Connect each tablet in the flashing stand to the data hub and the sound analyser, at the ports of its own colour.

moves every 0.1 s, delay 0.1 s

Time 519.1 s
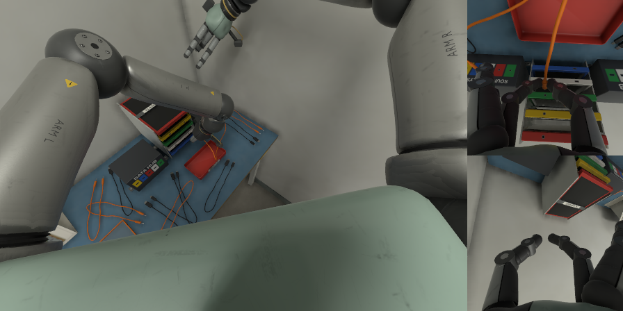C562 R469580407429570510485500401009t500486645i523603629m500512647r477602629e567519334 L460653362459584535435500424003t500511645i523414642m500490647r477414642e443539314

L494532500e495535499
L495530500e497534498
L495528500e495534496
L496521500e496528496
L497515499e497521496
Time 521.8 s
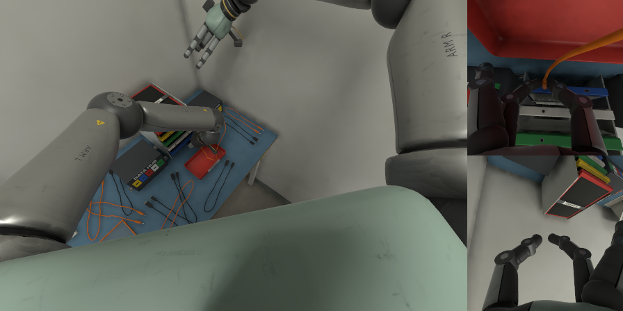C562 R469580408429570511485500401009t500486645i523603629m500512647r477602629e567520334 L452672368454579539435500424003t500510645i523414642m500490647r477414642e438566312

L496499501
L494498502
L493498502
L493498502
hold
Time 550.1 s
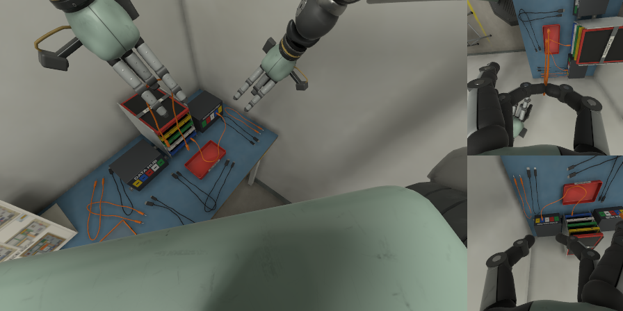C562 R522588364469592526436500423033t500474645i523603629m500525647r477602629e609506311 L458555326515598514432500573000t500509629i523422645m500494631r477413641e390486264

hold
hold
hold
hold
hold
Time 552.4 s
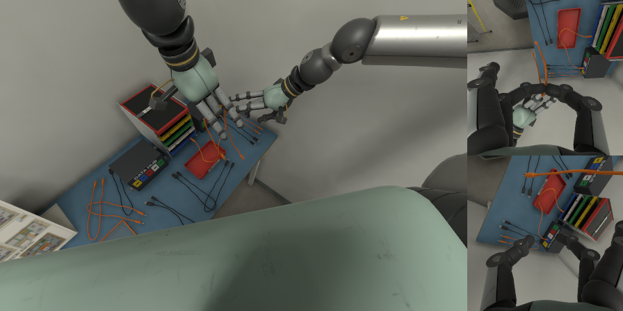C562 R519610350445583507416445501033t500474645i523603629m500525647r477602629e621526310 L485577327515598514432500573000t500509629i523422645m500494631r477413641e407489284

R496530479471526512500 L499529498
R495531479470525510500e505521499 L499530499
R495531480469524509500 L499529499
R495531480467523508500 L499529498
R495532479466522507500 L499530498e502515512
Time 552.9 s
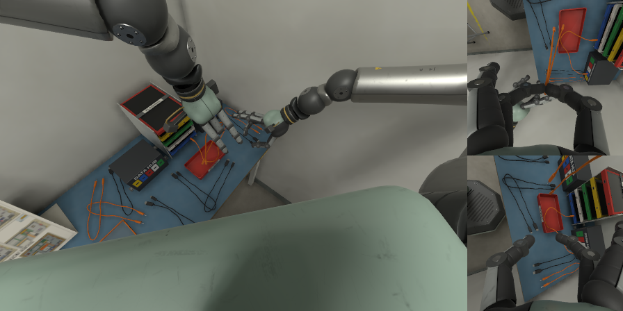C562 R517627339430571492444453569033t500474645i523603629m500525647r477602629e625540308 L486594327515598514432500573000t500509629i523422645m500494631r477413641e408497291

R493531480467520505500 L499528499e503514511
R488531480471516504500 L499523498e502513509
R481530482478512503500 L499518498e502512508
R475528485486508501500 L498511498e501507505
R472525489493504500500 L498505499
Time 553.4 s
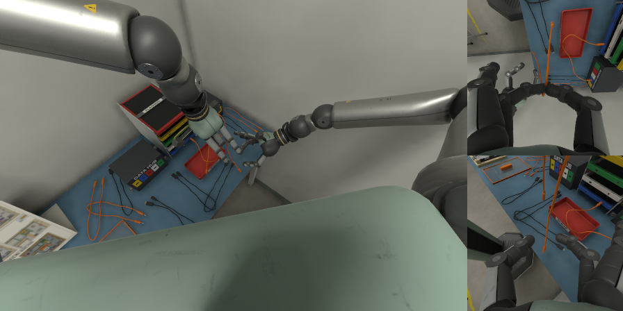C562 R510644329421558480472496596033t500474645i523603629m500525647r477602629e621553312 L485607326515598514432500573000t500509629i523422645m500494631r477413641e409505297

R472522491
R475518492500501500500
R481513494
R487508495e487508508
R494504498e492501506 L500499498
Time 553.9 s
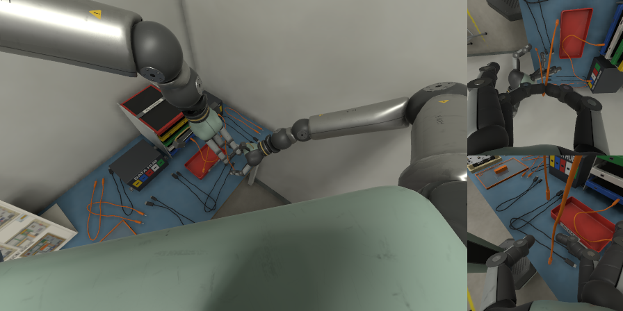C562 R497655325421557479475500597033t500474645i523603629m500525647r477602629e611563319 L486608326515598514432500573000t500509629i523422645m500494631r477413641e410505297

hold
hold
hold
hold
hold
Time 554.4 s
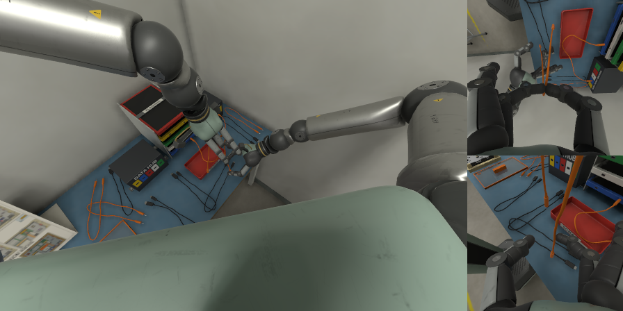C562 R497655325421558480475500597033t500474645i523603629m500525647r477602629e609563320 L486608326515598514432500573000t500509629i523422645m500494631r477413641e410505297

hold
hold
hold
hold
hold
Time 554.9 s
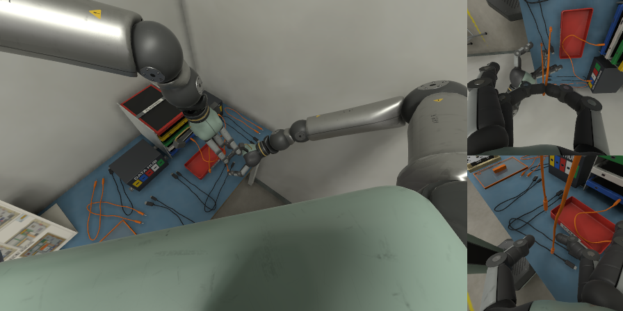C562 R497655325421558480475500597033t500474645i523603629m500525647r477602629e609563320 L486608326515598514432500573000t500509629i523422645m500494631r477413641e410505297

hold
hold
hold
hold
hold
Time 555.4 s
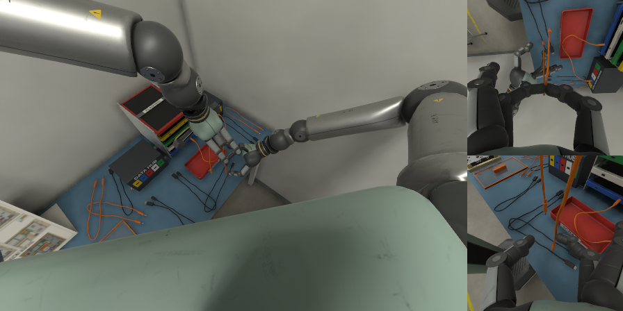C562 R497655325421558480475500597033t500474645i523603629m500525647r477602629e609563320 L486608326515598514432500573000t500509629i523422645m500494631r477413641e410505297

hold
hold
hold
hold
hold
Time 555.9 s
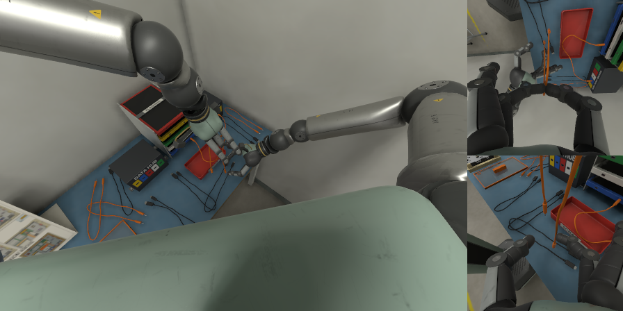C562 R497655325421558480475500597033t500474645i523603629m500525647r477602629e609563320 L486608326515598514432500573000t500509629i523422645m500494631r477413641e410505297

hold
hold
hold
hold
hold
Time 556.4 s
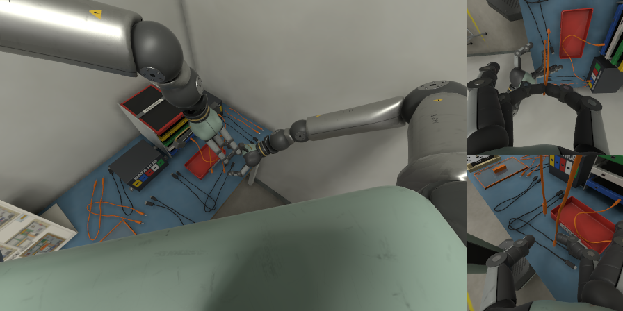C562 R497655325421558480475500597033t500474645i523603629m500525647r477602629e609563320 L486608326515598514432500573000t500509629i523422645m500494631r477413641e410505297

hold
hold
hold
hold
hold
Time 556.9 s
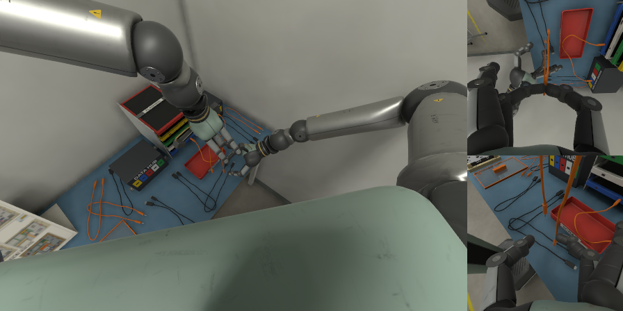C562 R497655325421558480475500597033t500474645i523603629m500525647r477602629e609563320 L486608326515598514432500573000t500509629i523422645m500494631r477413641e410505297

hold
hold
hold
hold
hold
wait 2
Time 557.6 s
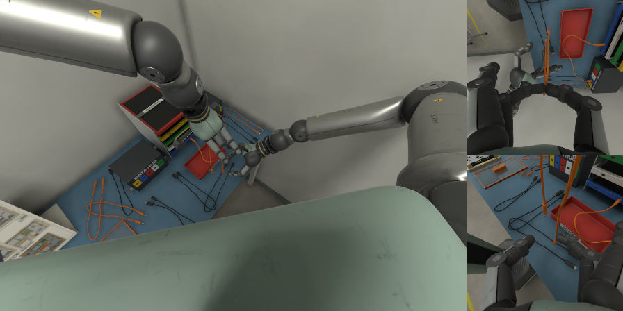C562 R497655325421558480475500597033t500474645i523603629m500525647r477602629e609563320 L486608326515598514432500573000t500509629i523422645m500494631r477413641e410505297

R498499499
R493496499
R488493499
R482493497
R478496495
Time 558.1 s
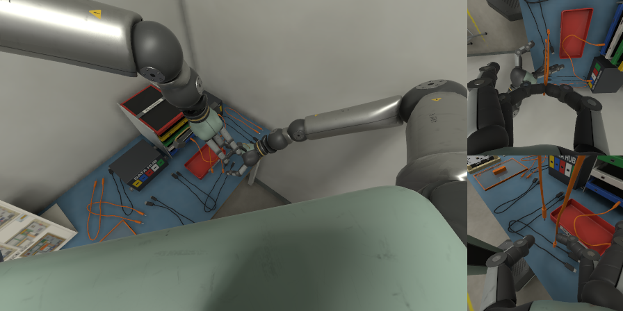C562 R494654325421557480475500597033t500474645i523603629m500525647r477602629e608563321 L486608326515598514432500573000t500509629i523422645m500494631r477413641e409505297

R476498494
R477499494
R482499494
R488499496
R493499497e493500504
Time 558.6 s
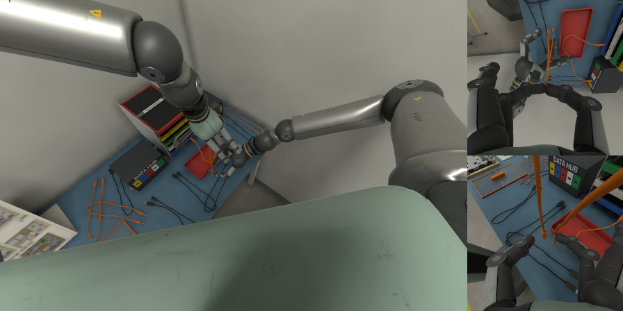C562 R483653322421558479475500597033t500474645i523603629m500525647r477602629e601566325 L486608326515598514432500573000t500509629i523422645m500494631r477413641e410505297

Re496498503
hold
R500499499
hold
hold
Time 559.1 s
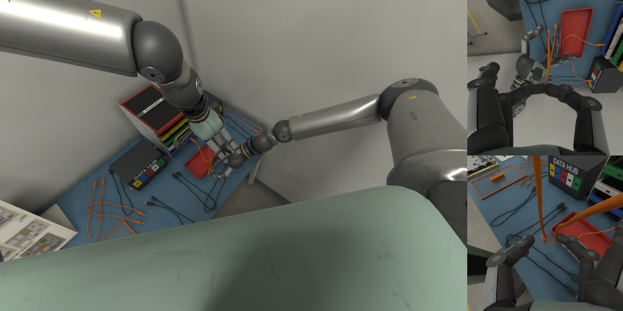C562 R481653322421558480475500597033t500474645i523603629m500525647r477602629e599566326 L486607326515598514432500573000t500509629i523422645m500494631r477413641e410505297

hold
hold
hold
hold
hold
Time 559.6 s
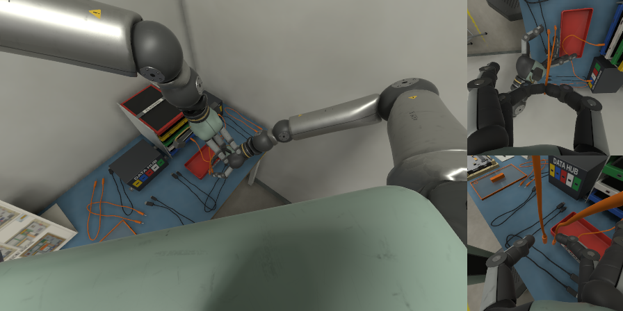C562 R481653322421558480475500597033t500474645i523603629m500525647r477602629e599566326 L486607326515598514432500573000t500509629i523422645m500494631r477413641e410505297

hold
hold
hold
hold
hold
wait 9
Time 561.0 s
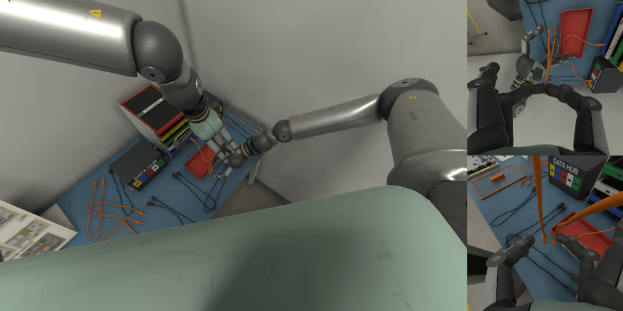C562 R481653322421558480475500597033t500474645i523603629m500525647r477602629e599566326 L486607326515598514432500573000t500509629i523422645m500494631r477413641e410505297

R498501499t500501500m500499500
R496503499t500504500m500495500
Rt500505500
Rm500495500
Rt500505500m500495500
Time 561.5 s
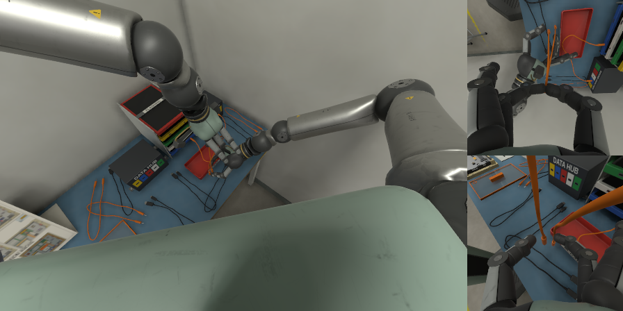C562 R480654322421558480475500597026t500477645i523603629m500521647r477602629e598567326 L486607326515598514432500573000t500509630i523422645m500494631r477413641e410505297

Rt500504500m500495500
Rt500504500m500495500
Rt500504500m500495500
Rt500504500m500495500
Rt500504500m500495500
